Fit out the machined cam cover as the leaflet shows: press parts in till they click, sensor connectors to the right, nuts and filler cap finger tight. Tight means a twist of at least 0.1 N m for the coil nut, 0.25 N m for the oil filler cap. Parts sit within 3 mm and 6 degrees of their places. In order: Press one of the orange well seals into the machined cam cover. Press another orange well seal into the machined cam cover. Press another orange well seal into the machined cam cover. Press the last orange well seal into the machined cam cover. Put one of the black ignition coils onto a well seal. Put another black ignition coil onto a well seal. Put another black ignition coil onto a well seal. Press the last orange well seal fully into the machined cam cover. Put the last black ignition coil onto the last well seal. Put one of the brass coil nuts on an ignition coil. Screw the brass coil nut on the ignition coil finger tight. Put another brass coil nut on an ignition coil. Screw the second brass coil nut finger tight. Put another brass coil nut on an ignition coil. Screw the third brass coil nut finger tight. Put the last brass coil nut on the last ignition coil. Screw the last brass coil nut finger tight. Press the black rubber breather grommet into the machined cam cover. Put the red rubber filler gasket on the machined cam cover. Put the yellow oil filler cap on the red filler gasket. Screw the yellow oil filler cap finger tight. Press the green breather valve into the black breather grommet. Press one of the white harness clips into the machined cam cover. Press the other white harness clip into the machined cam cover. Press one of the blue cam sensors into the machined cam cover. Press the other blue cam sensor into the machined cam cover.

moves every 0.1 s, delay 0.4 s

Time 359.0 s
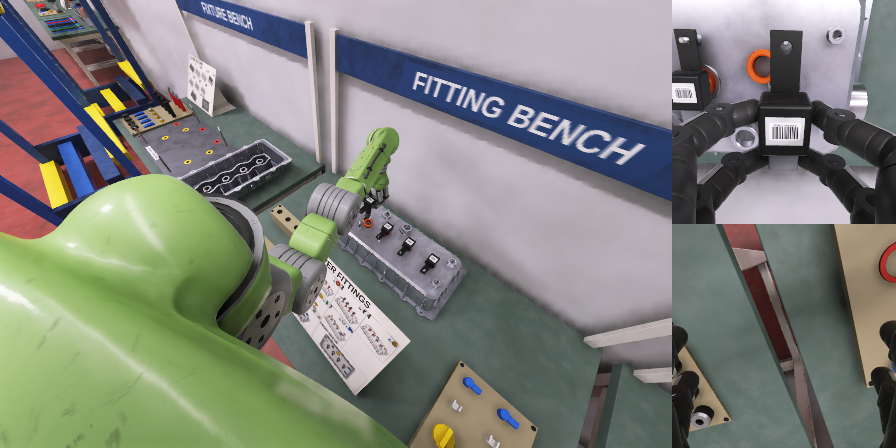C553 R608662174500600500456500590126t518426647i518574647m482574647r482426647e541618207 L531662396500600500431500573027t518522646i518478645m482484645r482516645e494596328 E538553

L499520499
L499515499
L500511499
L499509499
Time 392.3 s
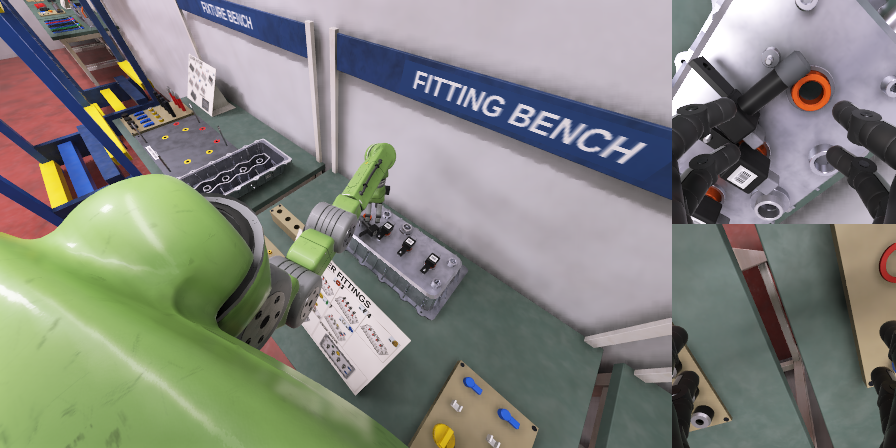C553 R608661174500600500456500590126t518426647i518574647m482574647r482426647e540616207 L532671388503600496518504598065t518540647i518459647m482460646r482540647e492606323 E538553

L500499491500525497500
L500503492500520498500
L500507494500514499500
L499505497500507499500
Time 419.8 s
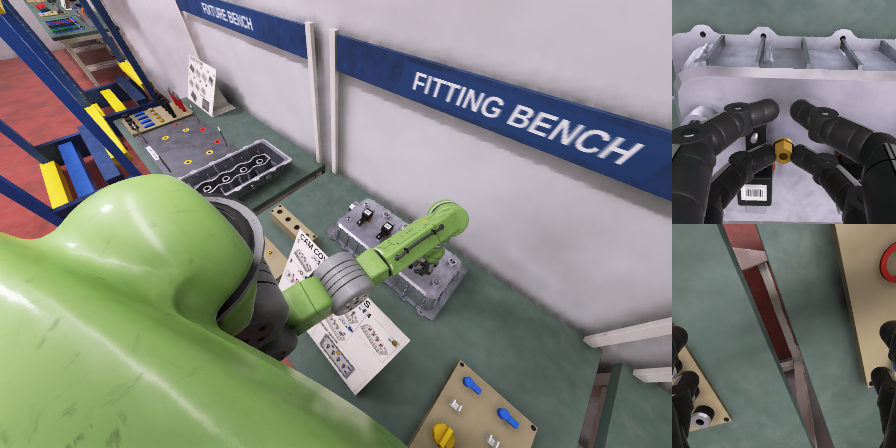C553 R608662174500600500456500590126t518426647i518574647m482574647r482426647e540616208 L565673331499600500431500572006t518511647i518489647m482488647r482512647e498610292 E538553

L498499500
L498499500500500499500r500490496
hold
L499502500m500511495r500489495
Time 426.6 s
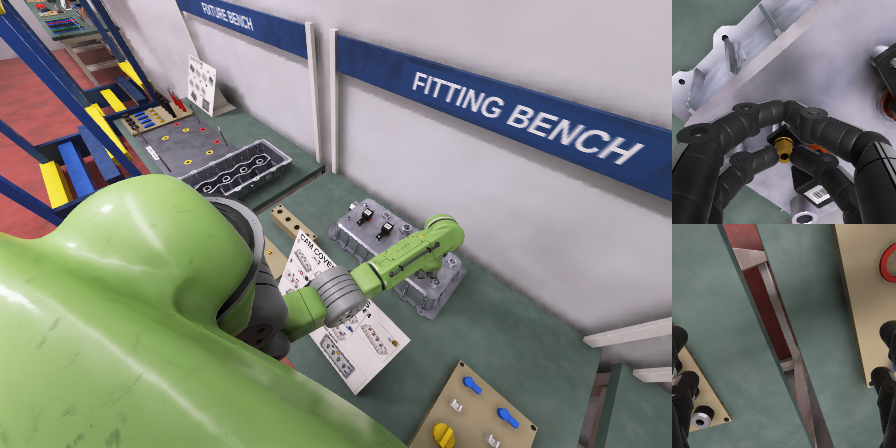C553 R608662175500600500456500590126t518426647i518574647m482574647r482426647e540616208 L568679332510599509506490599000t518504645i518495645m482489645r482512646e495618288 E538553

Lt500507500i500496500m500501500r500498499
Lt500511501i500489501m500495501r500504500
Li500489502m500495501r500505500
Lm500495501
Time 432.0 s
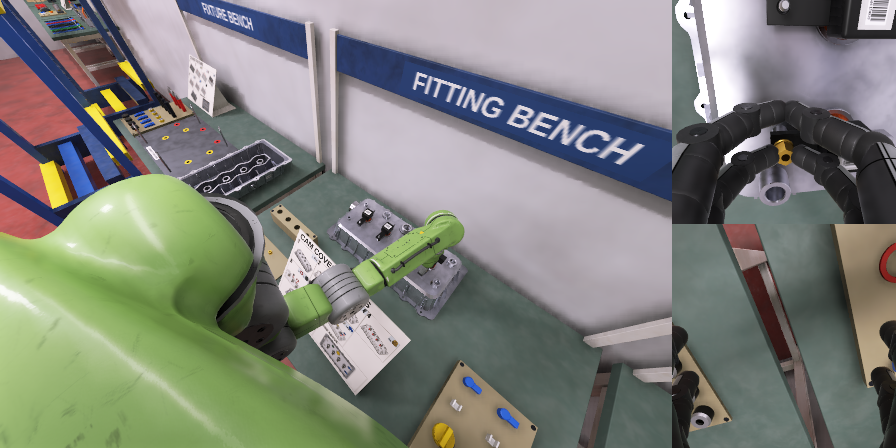C553 R608662175500600500456500590126t518426647i518574647m482574647r482426647e541616208 L569679335510599510573486567000t518506645i518495645m482489646r482513646e497620290 E538553

L498500499500496500500r500503501
L496500497497475498500m500501500r500503501
L495501494495453495500r500503501
L496501492495443494500r500503501
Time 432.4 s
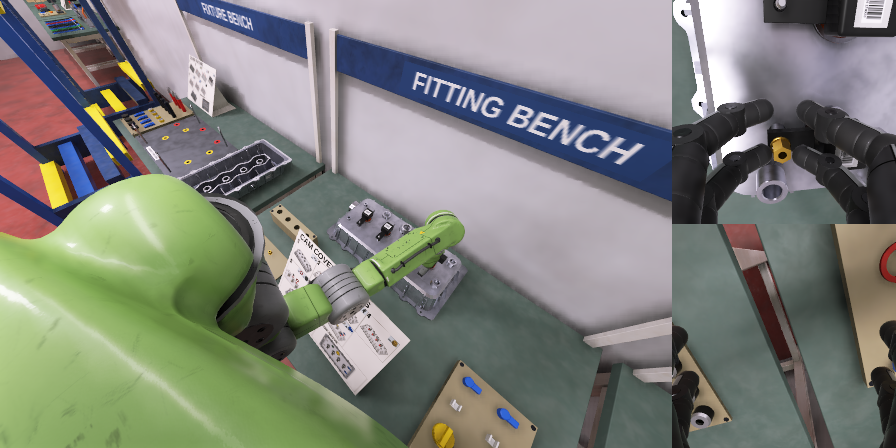C553 R608662174500600500456500590126t518426647i518574647m482574647r482426647e540616208 L569678335510599510572486568015t518516647i518484646m482483647r482515646e496619290 E538553

L497501491494442494500
L499500491494442494500r500499500
L501500491494442495500
L504500492494442494500
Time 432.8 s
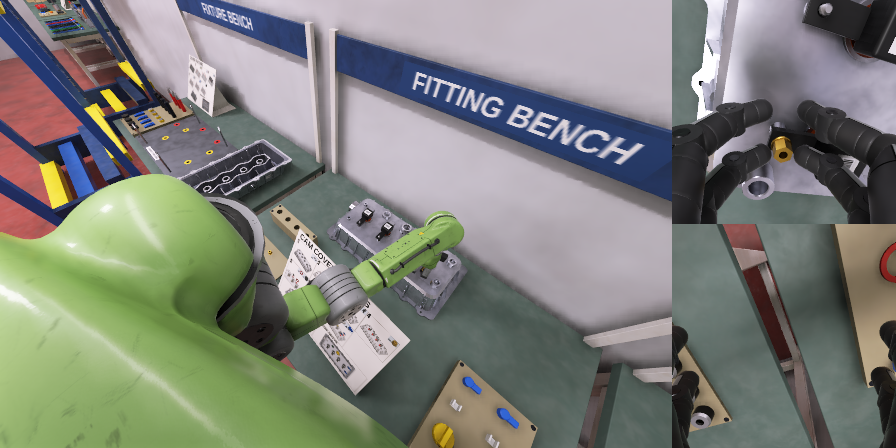C553 R608662174500600500456500590126t518426647i518574647m482574647r482426647e540616208 L568679334510599510542487590016t518516647i518484646m482483647r482516646e495619289 E538553

L505500493494442494500
L506499495494442494500
L507498496494442494500
L507498498494442494500
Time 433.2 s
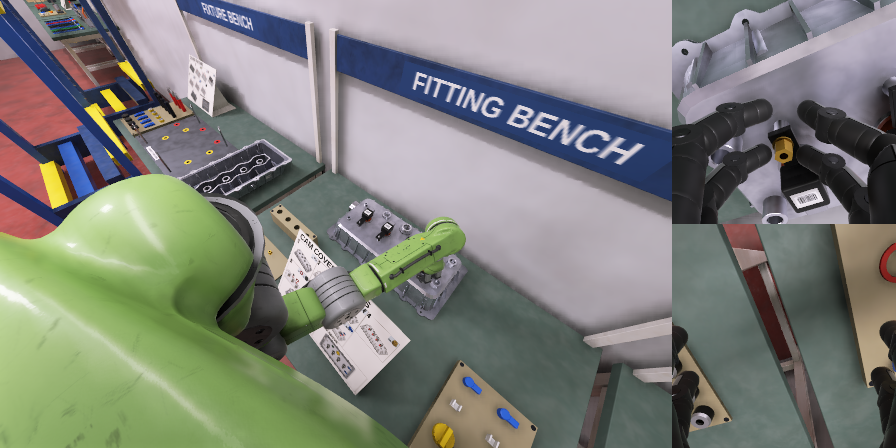C553 R608662174500600500456500590126t518426647i518574647m482574647r482426647e540616208 L568679330510599510456495590016t518516647i518484646m482484647r482517647e494616287 E538553

L507498500494442494500
L507498502494442494500
L507498504495446494500t500497500i500502500m500503500r500497500e507495504
L503499503497467496500t500495500i500504500m500505500r500495500e504500502
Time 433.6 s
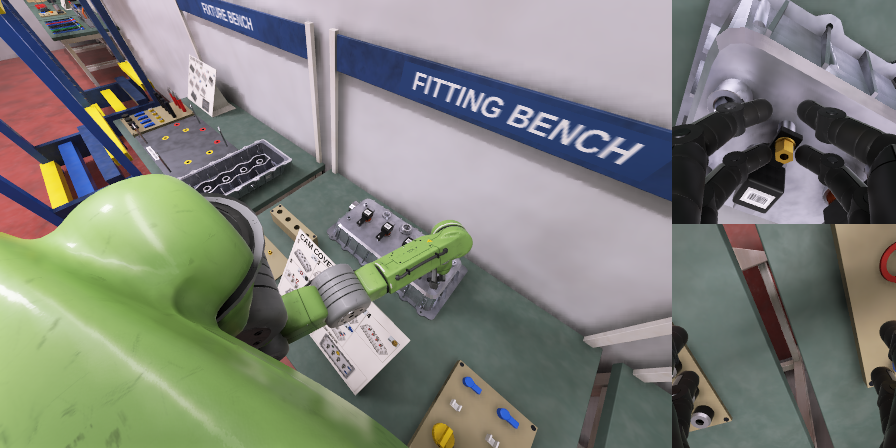C553 R608662175500600500456500590126t518426647i518574647m482574647r482426647e540616208 L571679328509599510403507522016t518516647i518484646m482484647r482517647e497613287 E538553

L500500501499489498500t500495500i500504500r500495500
Lt500495500i500505500m500502500r500497500
L498499499500500500500t500495500i500505500m500499500r500499499
Lt500495500i500505500
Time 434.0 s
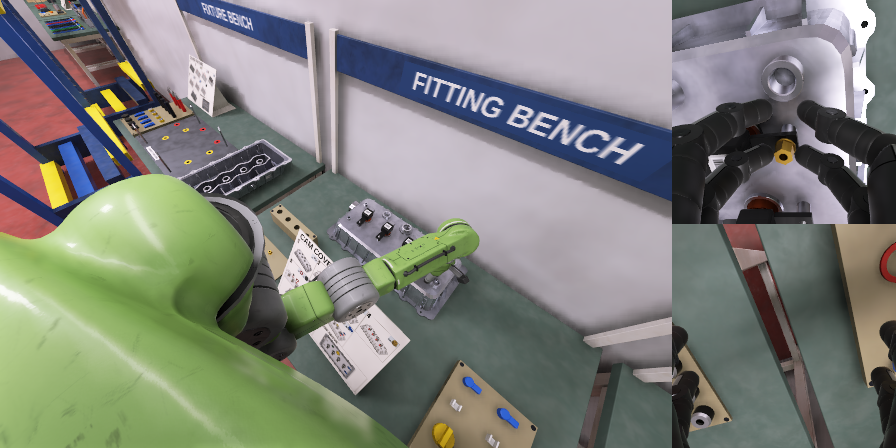C553 R608662175500600500456500590126t518426647i518574647m482574647r482426647e540616208 L575678329510599510421513440015t518516647i518484646m482486646r482516647e500609289 E538553

L499500500t500495500i500505500
Li500505500m500501499
L498499500500504500500t500495497i500508496m500511496r500490496
L495500498502525502500t500487492i500520489m500522490r500478490
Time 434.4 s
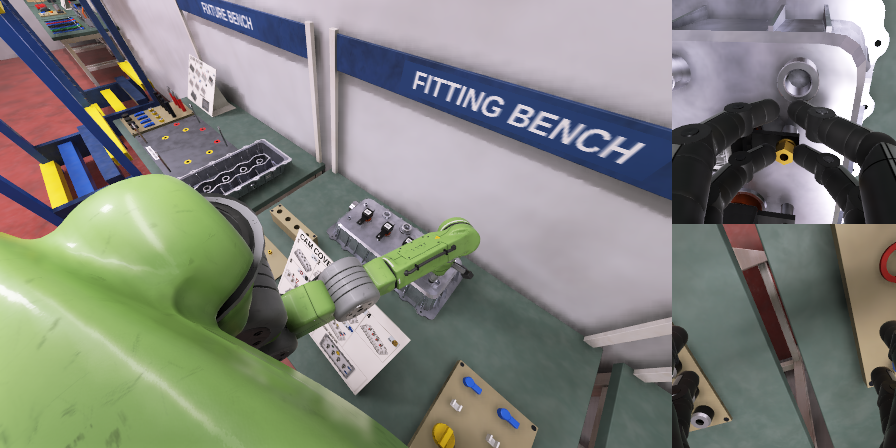C553 R608662174500600500456500590126t518426647i518574647m482574647r482426647e540616208 L576678329510599510428514432003t518509647i518490646m482487647r482514647e500609288 E538553

L492500496505547505500t500478486i500531479m500533481r500467481
L490500497506556506500t500477485i500532477m500535478r500465479
L490500499506558505500i500532478
L490500501506558505500t500478486m500534479
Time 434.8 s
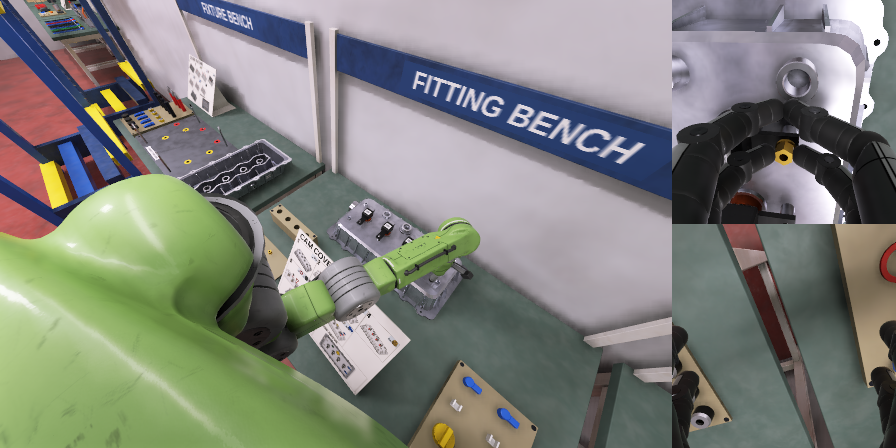C553 R608662174500600500456500590126t518426647i518574647m482574647r482426647e540616208 L575678329510599509426514434000t518506647i518493647m482487646r482514646e500609289 E538553

L490499503506558506500
L491499505506558506500
L493499507506558506500
L494499508506558506500
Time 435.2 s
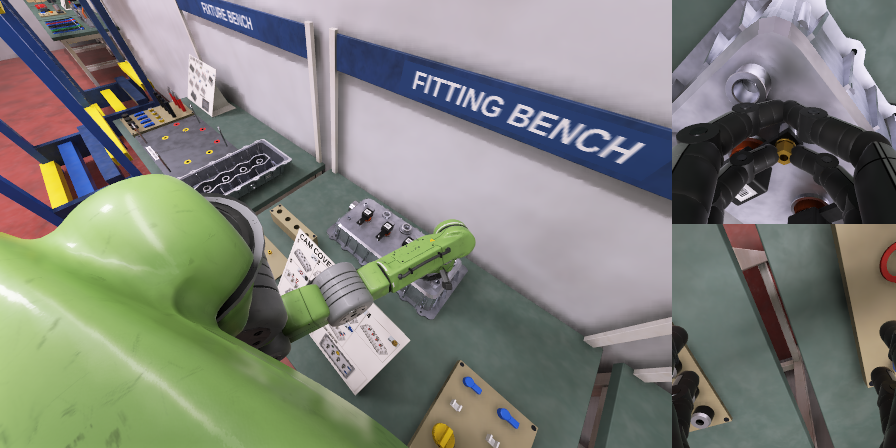C553 R608662174500600500456500590126t518426647i518574647m482574647r482426647e540616208 L572679327510599510401509507000t518504645i518494645m482489646r482512646e497613287 E538553

L496498509506559506500
L498498509506558506500
L500498509507558505500
L503498509507558505500
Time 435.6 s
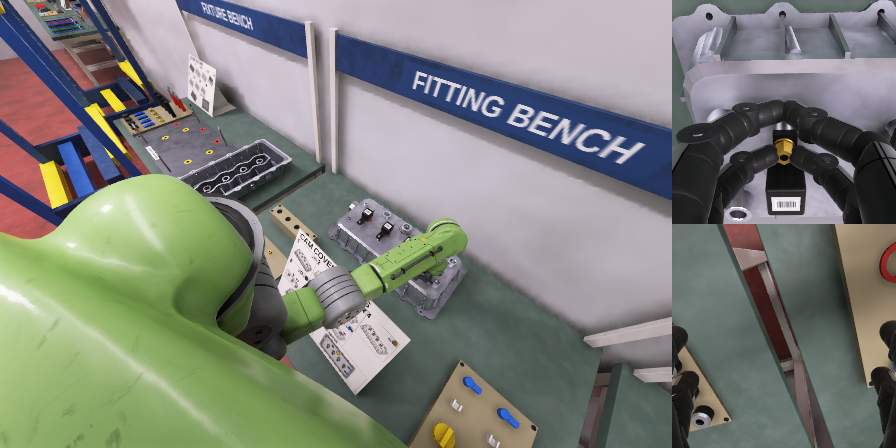C553 R608662175500600500456500590126t518426647i518574647m482574647r482426647e540616208 L569679329510599509443498582000t518504645i518494645m482489646r482512646e494616287 E538553

L504498508506554505500i500531479m500533480
L503498505504533503500t500486491i500523486m500525487r500473486
L501499502502511500500t500500498i500505496m500508496r500490495
L500499500t500511501i500491501m500496501r500502500
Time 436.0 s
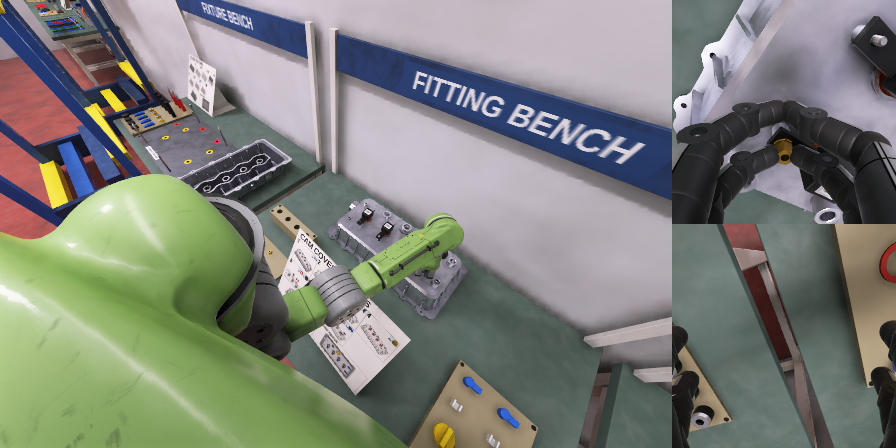C553 R608662175500600500456500590126t518426647i518574647m482574647r482426647e540616208 L568679333510599509528488595000t518504645i518494645m482490645r482512646e495618289 E538553

Lt500511501i500489501m500494501r500504500
L499499500500499500500i500490502m500495501r500504500
L499500499m500496501
L499500499m500499501r500504501
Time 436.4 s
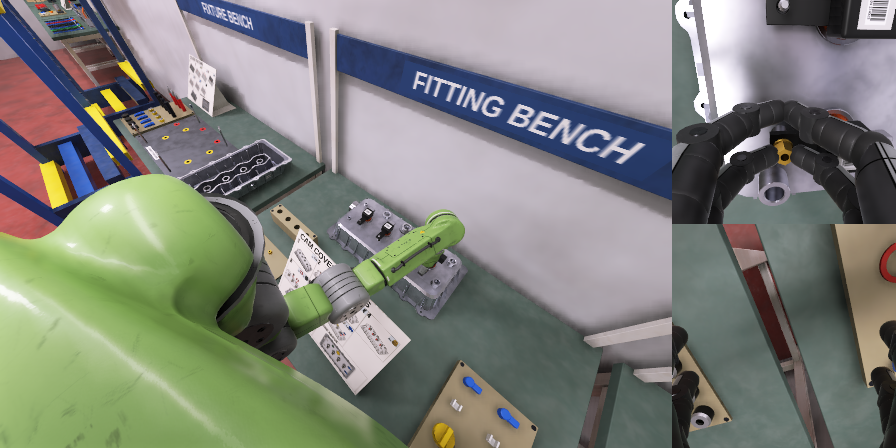C553 R608662175500600500456500590126t518426647i518574647m482574647r482426647e540616208 L569678335510599509573486567000t518506645i518495645m482489645r482513646e497619290 E538553

L499500499500496499500
L497500497498475497500
L495501494495453496500m500501499r500504501
L495502492494444495500
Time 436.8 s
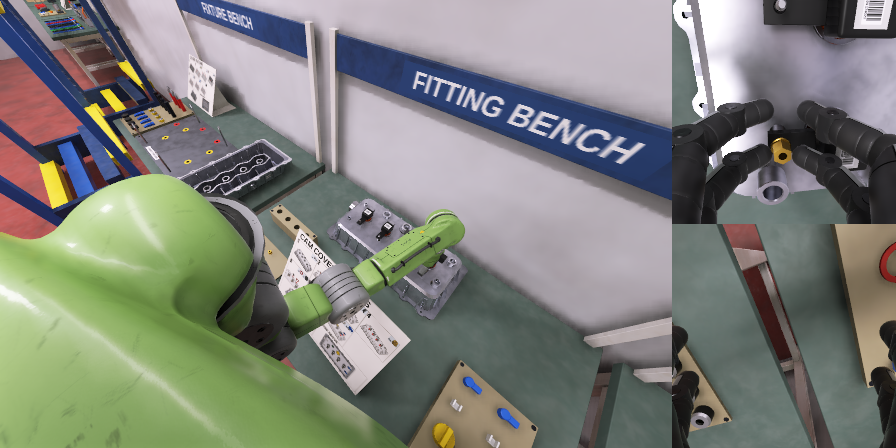C553 R608662175500600500456500590126t518426647i518574647m482574647r482426647e540616208 L569678335510599510572486567016t518516646i518484646m482483646r482514646e497619290 E538553

L497501491494443494500r500503501
L499500490494442494500r500500501
L501500491494442494500r500498500
L503500492494442494500
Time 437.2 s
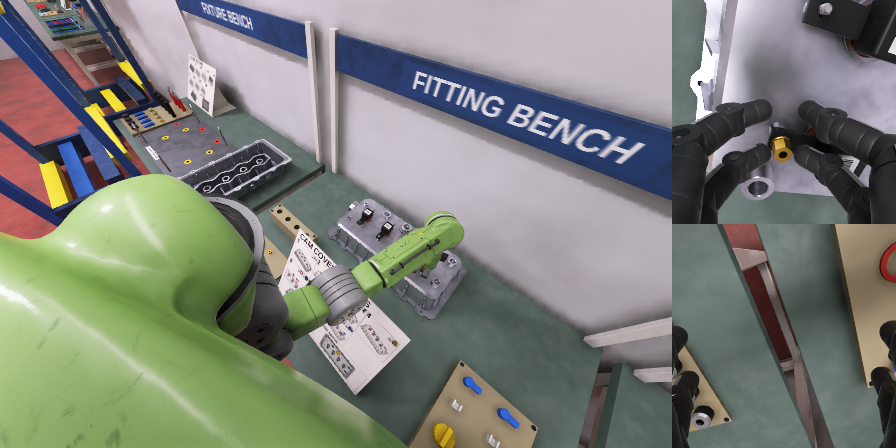C553 R608662175500600500456500590126t518426647i518574647m482574647r482426647e540616208 L568678334510599510542487590016t518516646i518484646m482483647r482516646e495619289 E538553

L505499493494442494500
L506499495494442494500
L507499496494442494500
L508498498494442494500
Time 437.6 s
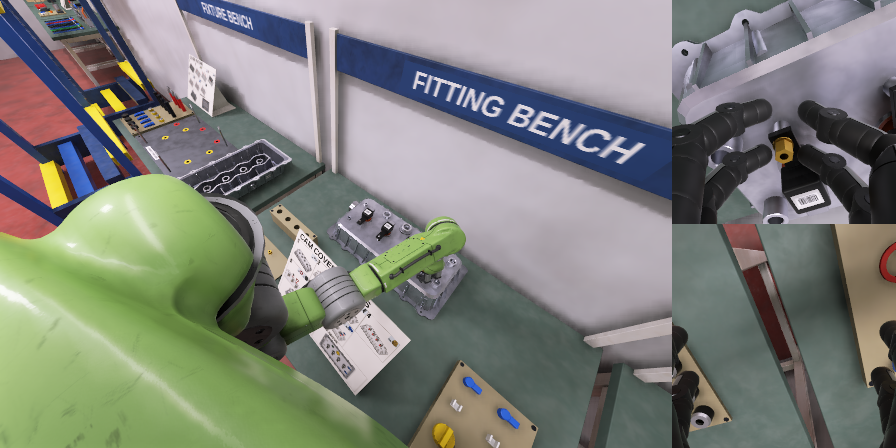C553 R608662174500600500456500590126t518426647i518574647m482574647r482426647e540616208 L569679330510599510456495590016t518516646i518484646m482484646r482518647e494616287 E538553

L507498500494442494500
L507498502494442494500
L506498503494446494500t500498500i500503500m500502500r500496499e508494504
L503498503497466496500t500496500i500505500m500503500r500494499e504498503
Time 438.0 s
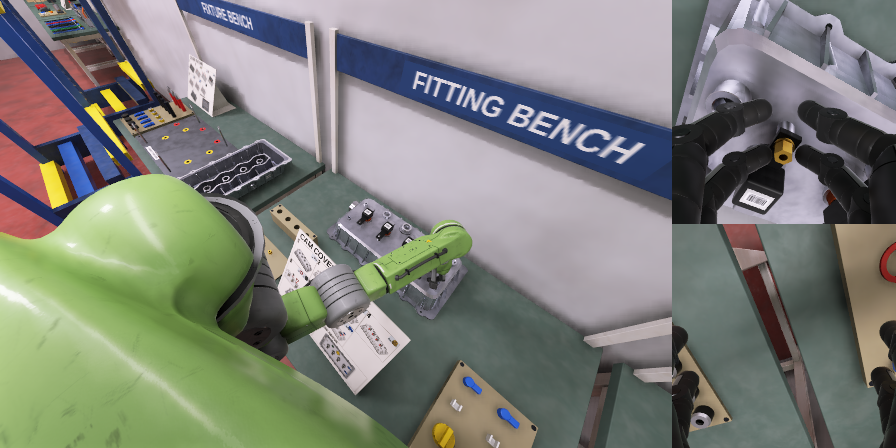C553 R608662175500600500456500590126t518426647i518574647m482574647r482426647e540616208 L571679328510599510403507523016t518516646i518484646m482484646r482517647e496613287 E538553

Lm500503501r500495500
Lt500496500i500505500m500504500r500501500
L499500499500500500500t500496500i500505500m500504500r500501500
Lt500496501i500505500m500500499
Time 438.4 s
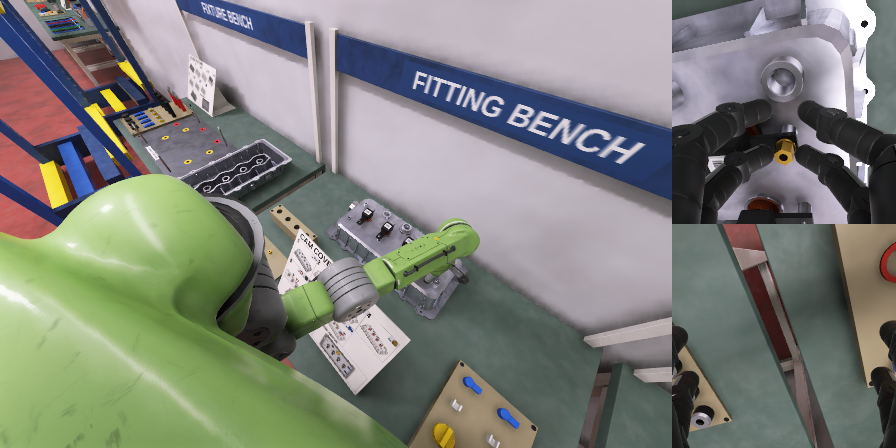C553 R608662175500600500456500590126t518426647i518574647m482574647r482426647e540616208 L575678328510599509421513440016t518516646i518484647m482485646r482516647e500609288 E538553

L498500500t500496501i500505500m500499500
Lt500496500i500504500
Lt500498499i500504499m500504499r500495499
Lt500491494i500514492m500516493r500484493
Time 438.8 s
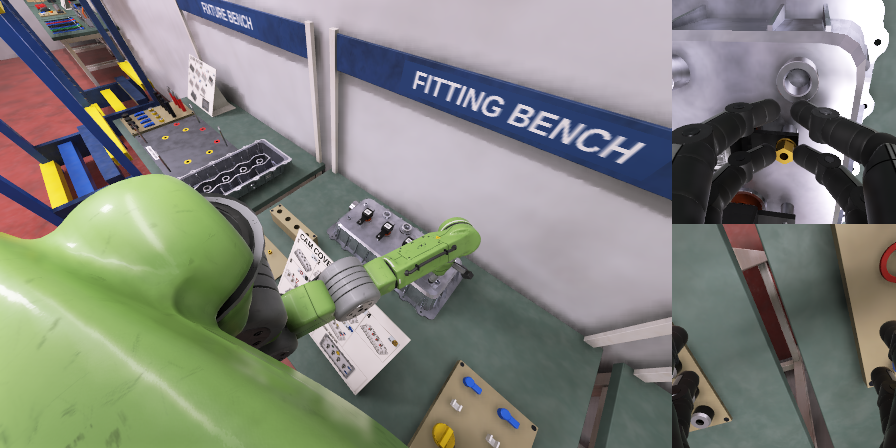C553 R608661174500600500456500590126t518426647i518574647m482574647r482426647e540616208 L576678329510599510428514432004t518511646i518490647m482487647r482515647e501609289 E538553

L498499499500504500500t500482490i500526484m500528486r500472486
L496500498502525502500t500477486i500533477m500535479r500466479
L493500496505547504500
L490500497506556505500
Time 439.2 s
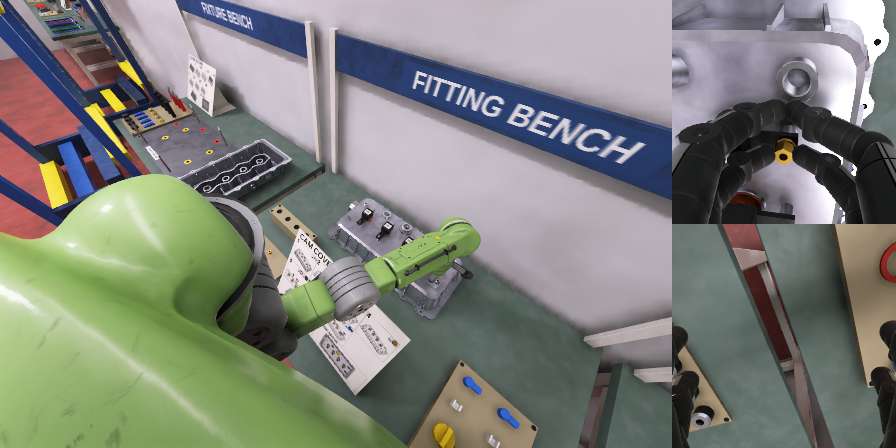C553 R608662174500600500456500590126t518426647i518574647m482574647r482426647e540616208 L575678329509599510427514433000t518507647i518494647m482487647r482514647e500609289 E538553

L490500499506558506500i500531478m500533479
L490499501506558506500
L490499503506558506500
L491499505506558506500
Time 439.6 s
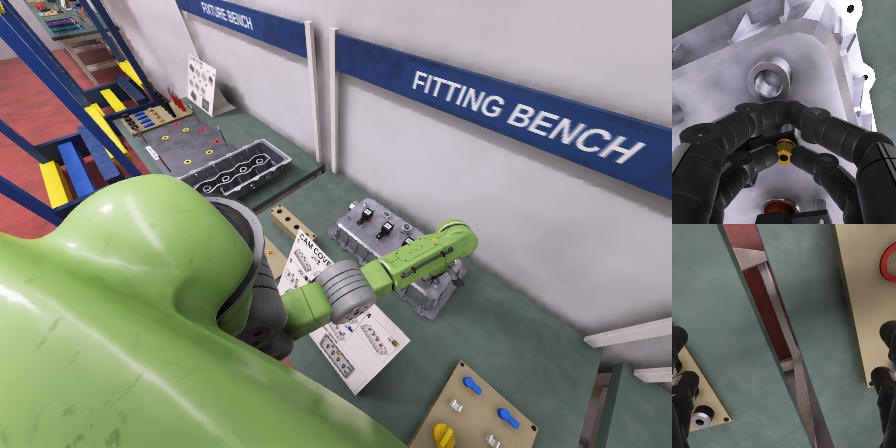C553 R608662174500600500456500590126t518426647i518574647m482574647r482426647e540616208 L573679328510599510404512474000t518506645i518496645m482489646r482512646e498611288 E538553

L492499506506558506500
L494498508506558506500
L496498509506558506500
L498498509506558505500
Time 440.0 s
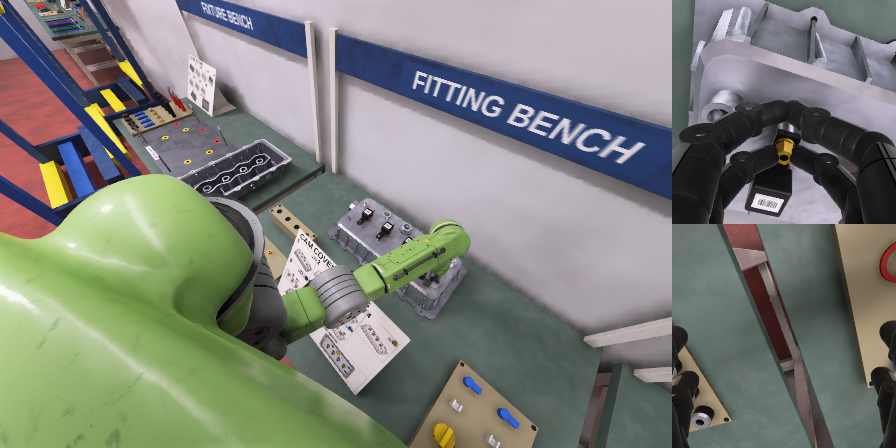C553 R608662174500600500456500590126t518426647i518574647m482574647r482426647e540616208 L570679328510599510419502559000t518506645i518496645m482489646r482512646e495614287 E538553

L500498509506558505500
L502498509507558505500r500466479
L504497508506554505500
L503498505504534503500
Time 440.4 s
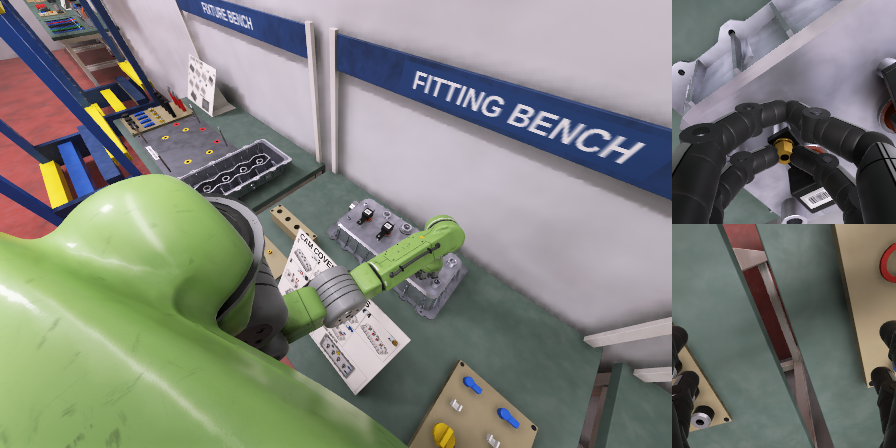C553 R608662175500600500456500590126t518426647i518574647m482574647r482426647e540616208 L568679332510599509495491600000t518506645i518496645m482490645r482512646e495617288 E538553

hold
hold
hold
Lt500481488i500528481m500530483r500469482
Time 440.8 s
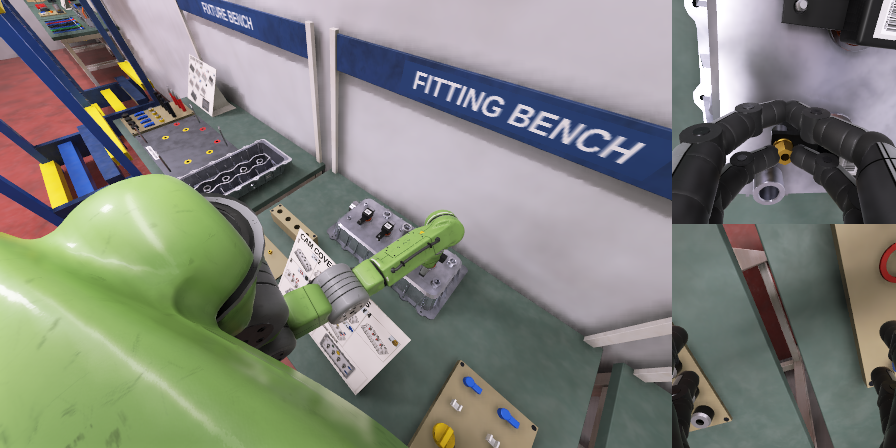C553 R608661175500600500456500590126t518426647i518574647m482574647r482426647e541616208 L569678335510599509570487570000t518506645i518496645m482490645r482512646e497619290 E538553

Lt500492495i500513491m500517492r500481491
Lt500505500i500495500m500500499r500498499
Lt500510501i500488501m500494501r500504500
Li500489502m500494501
L499500499500500500500m500496501r500504500
Lt500502501m500498501r500505501
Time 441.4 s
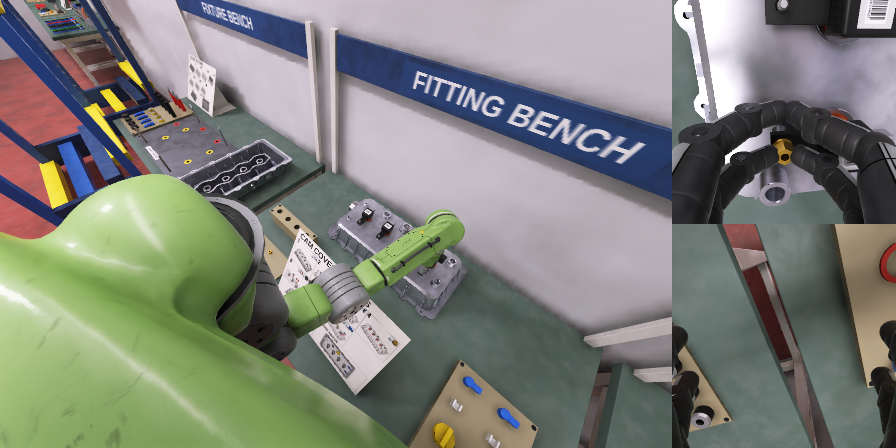C553 R608661175500600500456500590126t518426647i518574647m482574647r482426647e540616208 L569678335510599509573486567000t518507645i518496645m482489645r482513646e497619290 E538553

Lm500500501
L498500498499486498500m500501500
L496500495497463496500i500499500r500504502
L495501493495448495500
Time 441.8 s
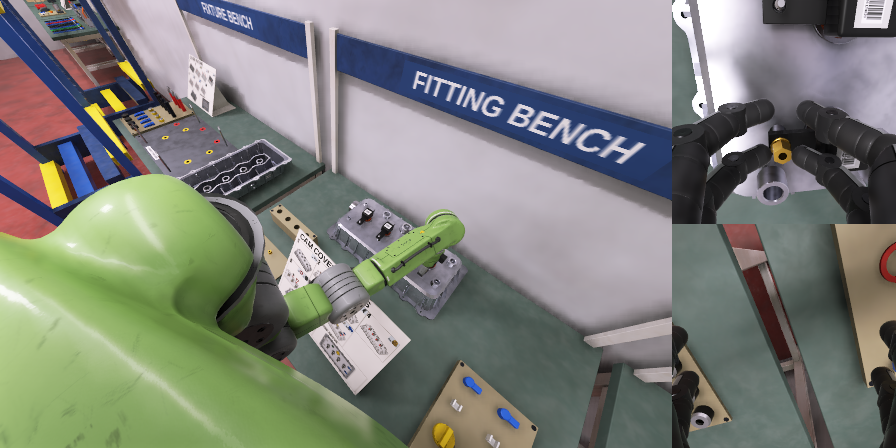C553 R608662175500600500456500590126t518426647i518574647m482574647r482426647e540616208 L569678335510599510573486567015t518516646i518485646m482483646r482514646e497619290 E538553

L496502491494442495500r500504501
L498501491494442494500
L500500491494442494500r500499500
L501500491493442494500r500497499
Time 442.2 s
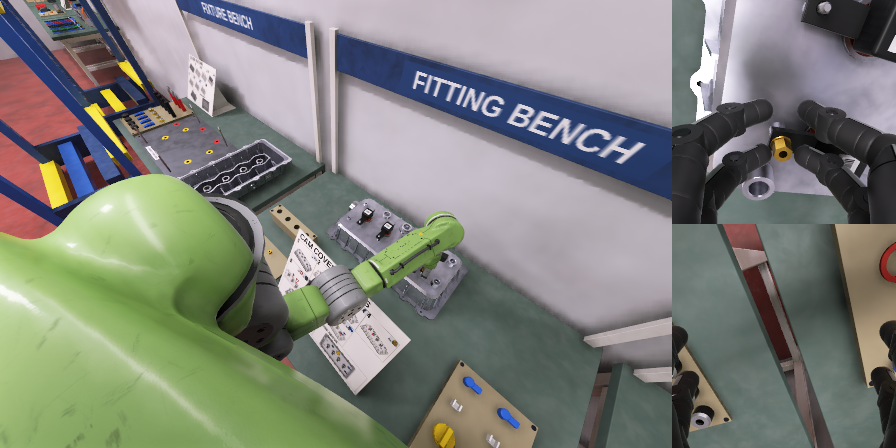C553 R608662175500600500456500590126t518426647i518574647m482574647r482426647e540616208 L569678334510599510543486589016t518516647i518484646m482483647r482516647e495619289 E538553

L504499492494442494500
L505499494494442494500
L507499496494442494500
L508498498494442494500
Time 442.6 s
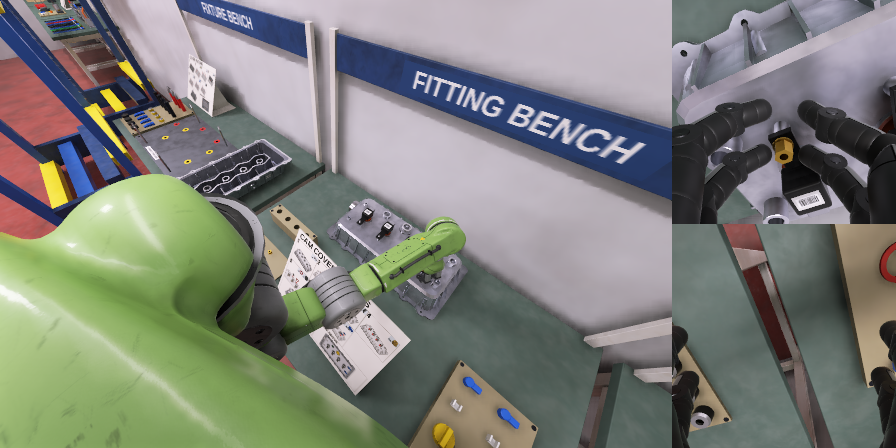C553 R608661174500600500456500590126t518426647i518574647m482574647r482426647e540616208 L568679330510599510457495590017t518516647i518484646m482484647r482519647e494617287 E538553

L508498499494442494500
L507498501494441494500
L506498502494442494500e508494504
L505498503496456495500t500494500i500505500m500504500r500495500e506496503
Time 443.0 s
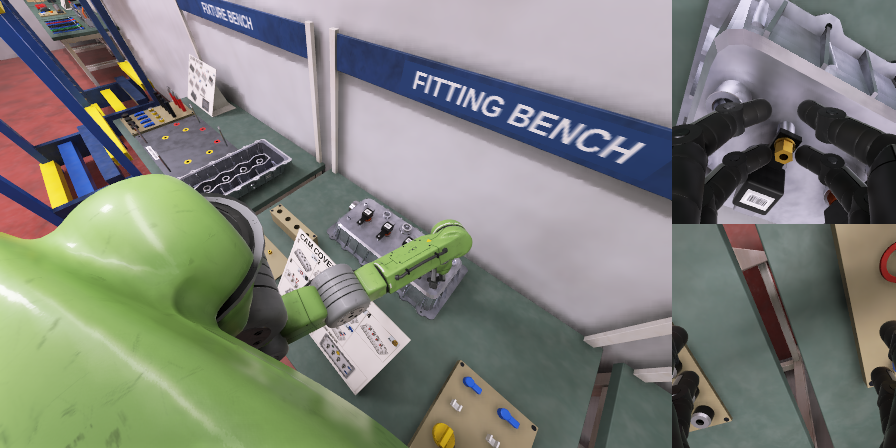C553 R608662175500600500456500590126t518426647i518574647m482574647r482426647e540616208 L572679328510599510403507523017t518516647i518484646m482484647r482517646e496613287 E538553

L501499502498479497500e503498502
L499500500499495499500t500494499m500504500
Lt500494500i500505500m500499500r500501500
L499500500500500500500t500495500i500505500m500499500
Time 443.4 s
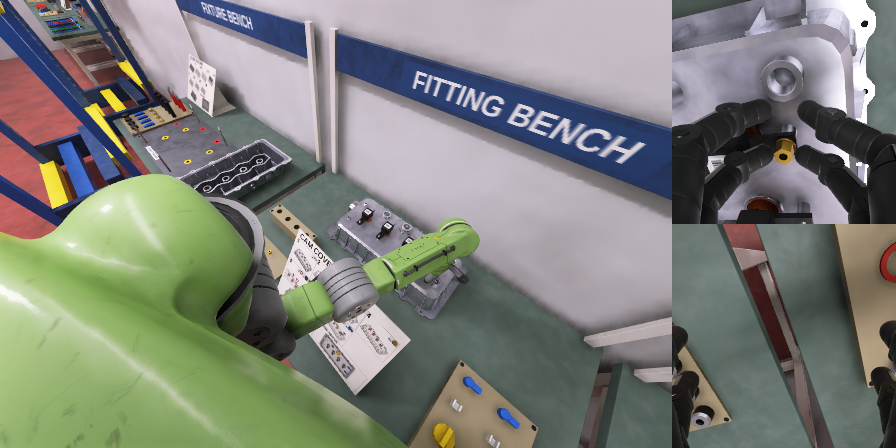C553 R608661175500600500456500590126t518426647i518574647m482574647r482426647e540616208 L575678328509599510420513441016t518516647i518484646m482485646r482516646e500609288 E538553

Lt500495500i500505500
Li500505500
Lt500497498i500504498m500505498r500494498
L497500499501513501500t500489494i500515492m500516493r500483493
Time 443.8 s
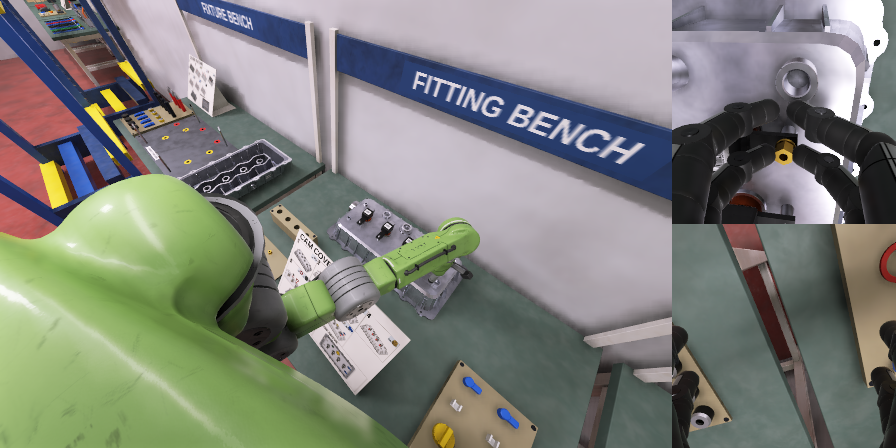C553 R608662174500600500456500590126t518426647i518574647m482574647r482426647e540616208 L575678329510599509427513433002t518508647i518490647m482486647r482514647e500609289 E538553

L493500497504537504500t500481488i500527483m500527485r500472485
L491500496506553505500t500476485i500533477m500534479r500465479
L490500498506558505500m500533480
L489499500505559506500t500478486i500532478
L490499502506558506500
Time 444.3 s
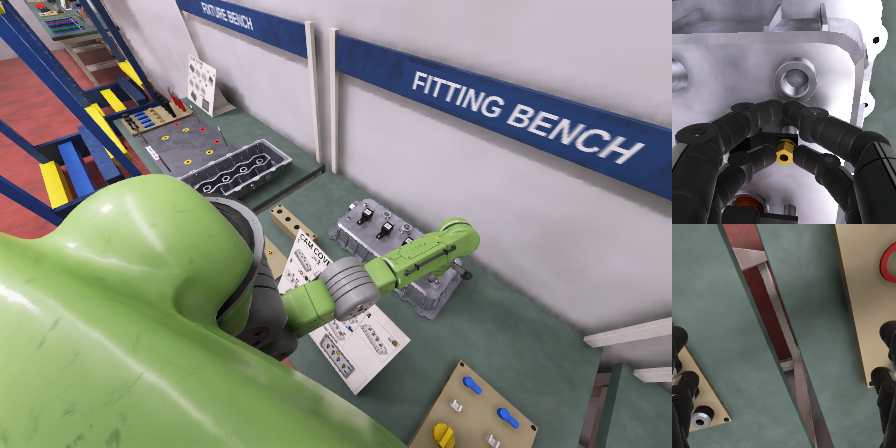C553 R608662174500600500456500590126t518426647i518574647m482574647r482426647e540616208 L575679328510599509422513439000t518505646i518493646m482488646r482513646e500609289 E538553

L491499504506558506500r500467480
L492498506506558506500
L493498507506558505500
L495498508506558505500
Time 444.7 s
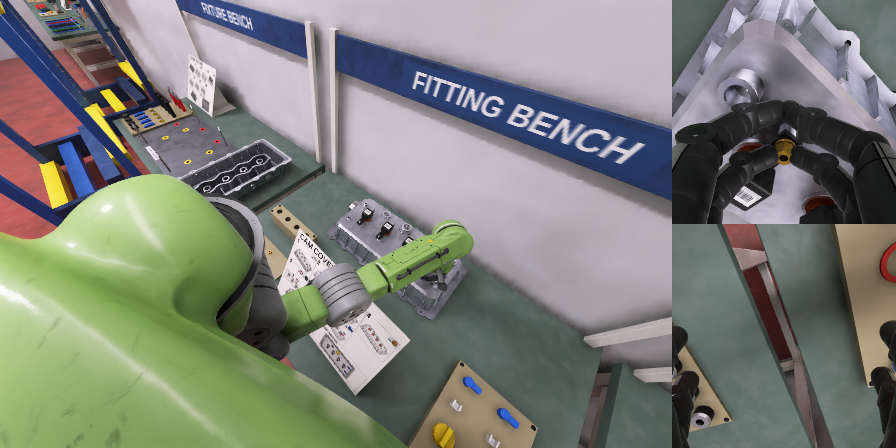C553 R608662174500600500456500590126t518426647i518574647m482574647r482426647e540616208 L571679328510599509402508519000t518503645i518494645m482489645r482512645e496613287 E538553

L497498509507558506500
L499498509507558506500
L501498509506558506500
L503498508506558505500
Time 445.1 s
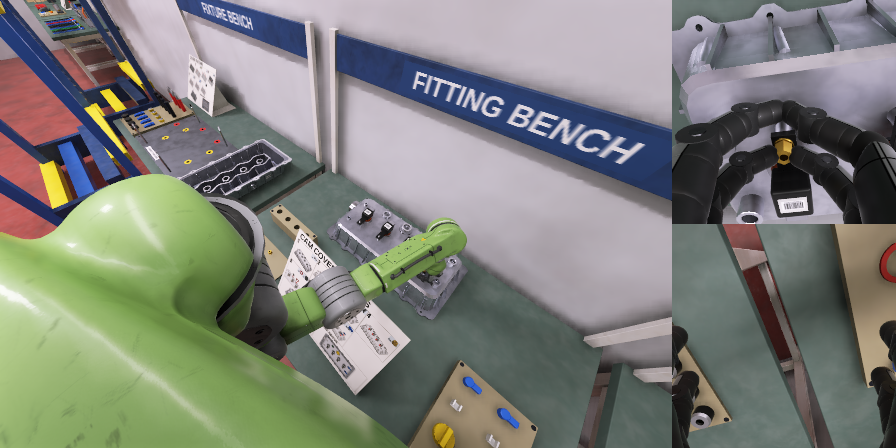C553 R608662175500600500456500590126t518426647i518574647m482574647r482426647e540616208 L568679330510599509453496588000t518503645i518494645m482489645r482512646e494616287 E538553

L503498506505545504500t500481488i500529481m500529483r500469482
L502498503503521502500t500493495i500515491m500516492r500482491
L500499500501505500500t500507500i500497499m500501500r500498499
Lt500512502i500490502m500495502r500504501
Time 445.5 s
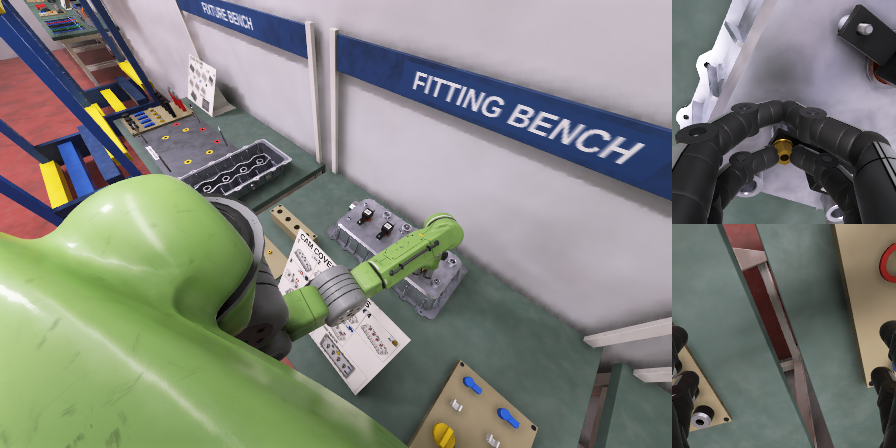C553 R608662175500600500456500590126t518426647i518574647m482574647r482426647e540616208 L568679334510599509540488591000t518503645i518494645m482489645r482512646e496619289 E538553

L499499500t500510502i500490502m500495502r500504501
Lm500495501r500504500
Lt500502500m500498500r500504500
hold
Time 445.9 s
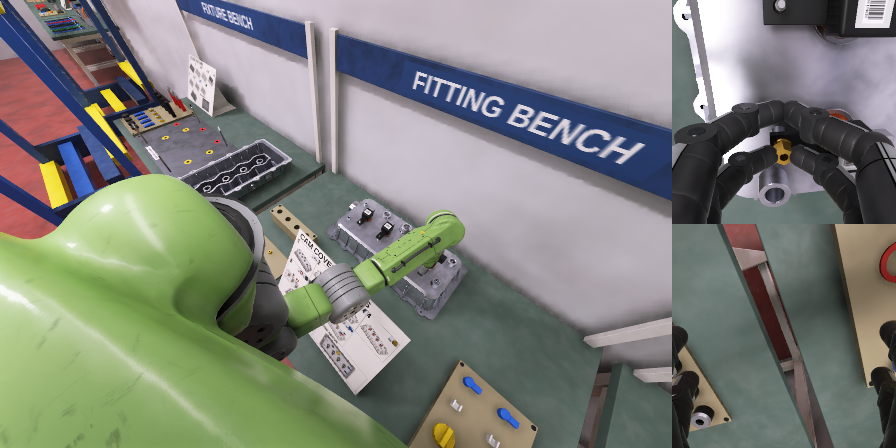C553 R608662175500600500456500590126t518426647i518574647m482574647r482426647e540616208 L569679335510599509574487566000t518506645i518494645m482488645r482513646e497619290 E538553

L498500498499486498500m500501500r500504501
L496501495496463496500
L495502492495447495500r500504502
L496501491494442495500
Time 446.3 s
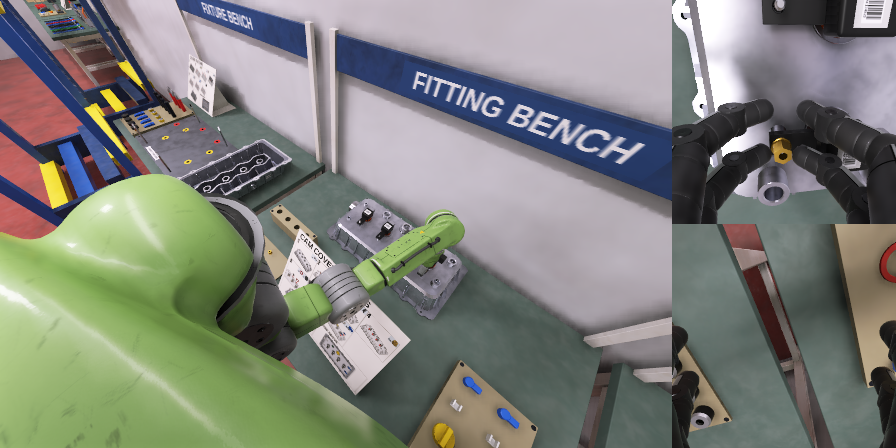C553 R608662174500600500456500590126t518426647i518574647m482574647r482426647e540616208 L569678335510599510573486567015t518516647i518485647m482483647r482515646e497619290 E538553

L498501491494442494500r500503501
L500500491494442494500r500499500
L502500491494442494500r500498499
L504499493494442494500
